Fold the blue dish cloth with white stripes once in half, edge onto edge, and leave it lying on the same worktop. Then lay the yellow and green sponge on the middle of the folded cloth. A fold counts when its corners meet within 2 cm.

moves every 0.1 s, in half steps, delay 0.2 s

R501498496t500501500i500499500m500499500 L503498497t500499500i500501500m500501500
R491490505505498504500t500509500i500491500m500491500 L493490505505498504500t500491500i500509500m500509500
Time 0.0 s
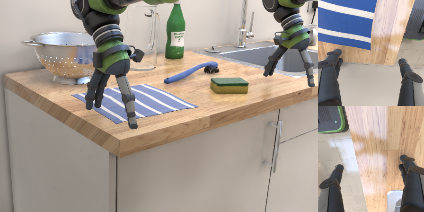C518 R602570554500600500434500575126t500425646i512574647m488574647e623486491 L480570457500600500566500425126t500575645i512426647m488426647e522484409

R476478520512494507500t500512500i500488500m500488500 L479478519510496510500t500488500i500512500m500512500
R447464537520484514500t500511500i500489500m500489500 L456462542518488522500t500489500i500511500m500511500
R415450547528470520500t500510499i500490499m500490499 L432448561525478536500t500489500i500511500m500511500
R385444546530456527500t500511500i500489500m500489500 L416442568529462547500t500489500i500511500m500511500
R364444534530444530500t500511500i500489500m500489500 L410440563530448552500t500489500i500511500m500511500
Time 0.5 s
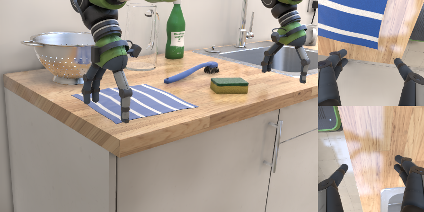C518 R597567557496600506431492572106t500437646i512561647m488561647e623486490 L476567461493600505568508428108t500563646i512439647m488439647e523484409

R355450517526434529500t500512500i500488500m500488500 L414442552529438550500t500489500i500511500m500511500
R351454500524426527500t500511500i500489500m500489500 L423446538527430545500t500489500i500511500m500511500
R352460483521420525500t500511500i500489500m500489500 L436452525527426540500t500489500i500511500m500511500
R353464468519416521500t500511500i500488500m500488500 L445458514526422534500t500489500i500511500m500511500
R360470453517412517500t500512500i500488500m500488500 L457466506527420527500t500489500i500512500m500512500
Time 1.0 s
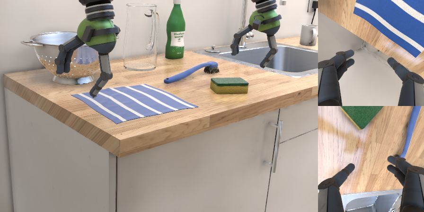C518 R569557563472594517412467535073t500454646i512544647m488544647e616486487 L458556473458590513581544461074t500546646i512455647m488455647e524486407

R369476443517410514500t500512500i500488500m500488500 L466472498526418521500t500488500i500512500m500512500
R379482433515410510500t500502500i500499500m500499500 L477480494527416514500t500495500i500503500m500503500
R389486428515410507500t500510497i500492498m500492498 L485484490528416510500t500490498i500507499m500507499
R400490424513410503500t500505500i500495500m500495500 L493490489529416506500t500495500i500505500m500505500
R408494420516408500500t500511497i500492498m500492498 L502494488529416503500t500490497i500508498m500508498
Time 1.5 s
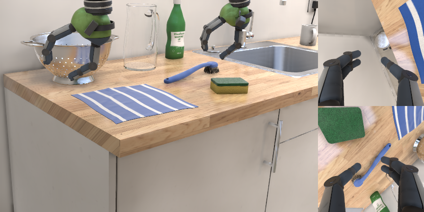C518 R542552553455589504413457476046t500468646i512531647m488531647e609487481 L449550474440580498579560516047t500532646i512468647m488468647e526488406

R416498419515408497500t500519494i500485496m500485496 L510500490530416498500t500481494i500516496m500516496
R425500418517410495500t500504499i500496499m500496499 L518504491531416497500t500495499i500504499m500504499
R433504420516410493500t500493503i500504502m500504502 L524508496532418492500t500506502i500497501m500497501
R441504421519412492500 L528510500533418488500t500512504
R446506423522412489500 L533510506535420485500
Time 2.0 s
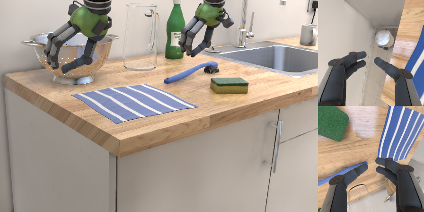C518 R524551538460590486444463426019t500483642i512519644m488519644e602487475 L450550472446582480554552567020t500517642i512480645m488480645e527490405

R450506426523412488500 L538512510535420482500i500498501m500498501
R454506429524412486500 L540512517536422481500
R456506433525412485500 L544512522537424476500
R459506439528414484500 L544510531539424475500
R461504443531414484500 L545508537540426470500
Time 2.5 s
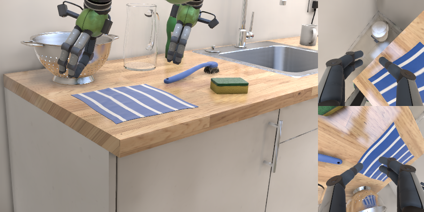C518 R514553523479596480495479402036t500473646i512526647m488526647e597487468 L457552474468592477512529595036t500527646i512474647m488474647e529491404

R463502450530422486500 L541504538538432472500
R469500459527432486500 L535500536534442474500
R477500468522448489500 L529498531528454479500
R482498478516460493500 L524498525521466484500
R489498486511474496500 L517498517514478489500
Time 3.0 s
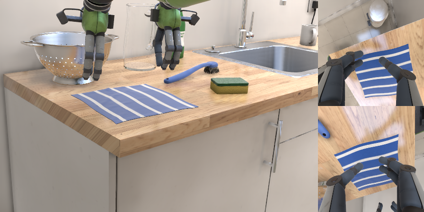C518 R506554512498600494549496413036t500473646i512526647m488526647e593487461 L466554482495600493467505594036t500527646i512474647m488474647e530493402

R496498492507486498500
hold
R503498497
hold
hold
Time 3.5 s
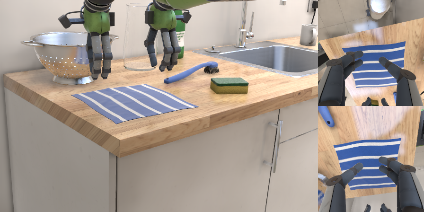C518 R504554511501600500559499419036t500473646i512526647m488526647e592487459 L468554484501600499458501591036t500527646i512474647m488474647e531493402

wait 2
R504496498 L504496498
hold
R507496498
L504496498
R504498498
hold
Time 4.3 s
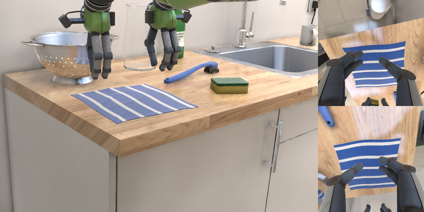C518 R504554511501600500559499419036t500473646i512526647m488526647e592487459 L468554484501600499458501591036t500527646i512474647m488474647e531493402

hold
R503500500 L503500500
R503510500e495506503 L503510500e496508505
R503526500e496524505 L503526500e496524505
R503546500e495540503 L501546498e496542505
R503560500e495550503 L501558498e496550505
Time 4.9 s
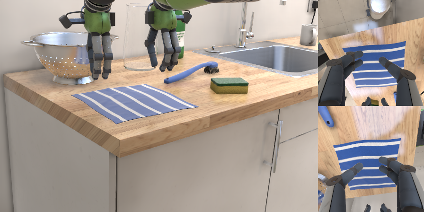C518 R504555511501600500559499419036t500473646i512526647m488526647e592488459 L468555484501600499458501591036t500527646i512474647m488474647e531494402

R503564500e495552503 L501564498e496554505
R503560500e496554502 L503560500e496554505
R503544497e497554503 L503546500e497554503
R503526497 L504526498
hold
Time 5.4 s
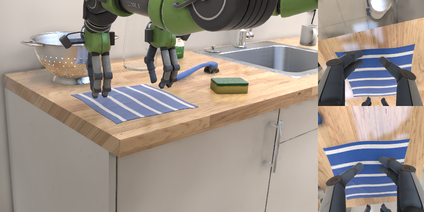C518 R504566511501600499558499419036t500473646i512526647m488526647e592497459 L468566484501600499458501591036t500527646i512474647m488474647e531503402

hold
hold
hold
R503498500
hold
R505500507 L503500505
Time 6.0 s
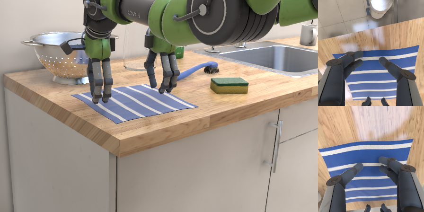C518 R504569511501600500559499419036t500473646i512526647m488526647e592502459 L468569484501600499458501591036t500527646i512474647m488474647e531508402

R507504513500498500500 L508504512500498500500
R511512522 L512514520
R513524526500496500500 L515524525499496502500
R512528523 L514528521
R509524518 L511524514
R507516508 L505516507
